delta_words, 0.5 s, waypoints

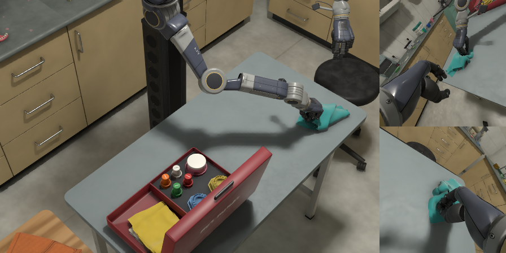R 467 1532 1426, 0 100 0, 86 0 50, 0, tips 16 49 120, 24 54 124, 6 51 122, -10 43 56, -22 41 51. L 592 1381 1643, 1 99 -14, -5 14 99, 30, tips 15 -24 124, 24 -69 126, 7 -69 126, -10 -40 66, -21 -39 60. Base. Camera 2353, 0 74 67, 100 0 0

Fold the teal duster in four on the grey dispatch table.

R left 9 up 41 near 2t499493504i500497501m501500503r500498510l501498508 L right 0 open 1t500500500i499500500m500500500r500499500l500500500 B500500500
